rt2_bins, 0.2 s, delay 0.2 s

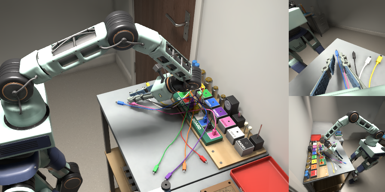R 433 100 57, -66 49 -57, 59 81 1, 17. Base. Camera 159 -909 1009, 22 71 -67, 95 -30 0

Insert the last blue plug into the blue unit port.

0 128 128 128 128 128 128 224 128 128 128
